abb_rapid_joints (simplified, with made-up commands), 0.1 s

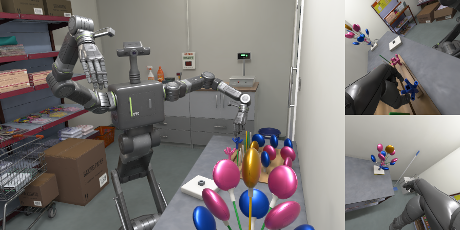R joints 126 40 -74 61 -98 102 -160, 517 -320 1409, 0 0 -100, 100 0 0, 96, tips 15 -12 123, 21 106 124, 4 106 125, -13 107 122, -28 104 102. L joints 71 107 -96 86 138 -67 -100, 223 571 935, 0 0 -100, -49 87 0, 23, tips 15 -20 124, 15 -74 125, 6 -43 74, -10 -40 66, -21 -39 59. Torso joints 346. Base. Camera 1467 -534 1547, -85 44 -28, 47 88 -6
T_ROB_R: MoveAbsJ [126.2,40.3,-74.5,61.3,-97.9,102.5,-159.8], v10, fine, tool0;
T_ROB_R: g_MoveTo 96.0;
T_ROB_R: Set_thumb [14.9,-12.0,123.1];
T_ROB_R: Set_index [21.1,105.6,124.2];
T_ROB_R: Set_middle [3.9,106.3,125.3];
T_ROB_R: Set_ring [-12.6,106.7,121.6];
T_ROB_R: Set_little [-28.2,104.3,102.2];
T_ROB_L: MoveAbsJ [70.6,107.4,-95.5,86.5,138.2,-67.3,-100.4], v10, fine, tool0;
T_ROB_L: g_MoveTo 23.0;
T_ROB_L: Set_thumb [15.3,-20.3,124.0];
T_ROB_L: Set_index [14.7,-73.6,125.2];
T_ROB_L: Set_middle [6.4,-43.1,73.8];
T_ROB_L: Set_ring [-9.8,-40.2,65.8];
T_ROB_L: Set_little [-21.2,-39.5,59.1];
Set_torso [345.9];
Set_base [0.0,0.0,0.0];

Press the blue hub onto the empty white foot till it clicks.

T_ROB_L: MoveAbsJ [70.6,107.5,-95.5,86.9,138.1,-67.1,-100.2], v20, fine, tool0;
T_ROB_L: Set_thumb [15.7,-20.6,124.0];
T_ROB_L: Set_index [15.0,-73.4,125.0];
T_ROB_L: Set_middle [6.4,-43.4,73.8];
T_ROB_L: Set_ring [-9.9,-40.2,65.9];
T_ROB_L: Set_little [-21.4,-39.5,58.6];
Set_base [0.1,0.1,0.0];
